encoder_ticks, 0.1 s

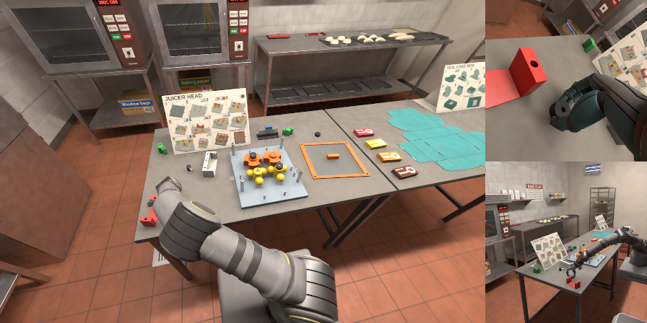R joints -65 58 -35 83 18 15 26, 517 342 15, 0 0 -100, 98 18 0, 27, tips 13 18 104, 18 58 105, 4 57 105. Torso joints 591. Base. Head -12 47. Camera 18 144 713, 67 -14 -73, -20 -98 0
1308,2707,1655,2991,2253,2221,2348,27,13,18,104,18,58,105,4,57,105,591,0,0,2048,1917,2582

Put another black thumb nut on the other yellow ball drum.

1309,2709,1656,2990,2253,2221,2348,12,13,20,104,18,55,105,4,56,105,591,0,0,2048,1916,2582
